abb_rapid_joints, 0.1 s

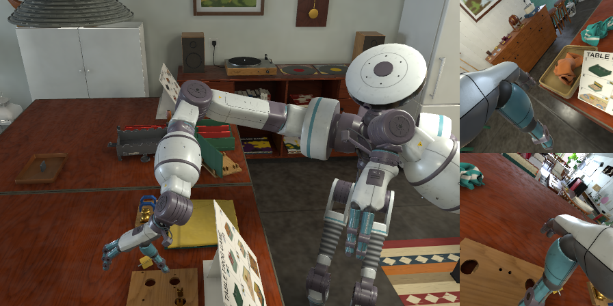R joints -28 123 38 94 66 -74 108, 774 -569 198, 1 -4 -100, 36 -93 4, 119, tips 22 -31 142, 29 147 142, 6 148 143. L joints 115 29 -53 113 61 -114 66, 681 32 479, 0 0 -100, -100 0 0, 119, tips 22 14 152, 30 -130 154, 6 -130 154. Torso joints 417. Base. Camera 1475 44 1069, -81 -35 -47, -41 91 1
T_ROB_R: MoveAbsJ [-28.4,123.1,37.7,93.7,66.0,-74.3,108.0], vmax, fine, tool0;
T_ROB_R: g_MoveTo 119.0;
T_ROB_R: Set_thumb [21.6,-31.4,141.5];
T_ROB_R: Set_index [29.4,146.8,142.2];
T_ROB_R: Set_middle [5.7,147.7,143.1];
T_ROB_L: MoveAbsJ [115.3,28.6,-53.3,112.8,60.9,-114.2,66.2], vmax, fine, tool0;
T_ROB_L: g_MoveTo 119.0;
T_ROB_L: Set_thumb [21.5,13.6,151.9];
T_ROB_L: Set_index [29.9,-129.6,153.6];
T_ROB_L: Set_middle [5.8,-130.2,154.5];
Set_torso [417.2];
Set_base [0.0,0.0,0.0];

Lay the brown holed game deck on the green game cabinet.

T_ROB_R: MoveAbsJ [-31.4,124.6,38.6,94.7,65.2,-69.9,107.6], vmax, fine, tool0;
T_ROB_R: Set_thumb [21.6,-30.2,141.9];
T_ROB_R: Set_index [29.4,144.4,143.6];
T_ROB_R: Set_middle [5.7,146.1,143.7];
T_ROB_L: MoveAbsJ [115.4,28.6,-53.3,112.8,60.9,-114.3,66.3], vmax, fine, tool0;
Set_base [-0.2,0.0,0.0];
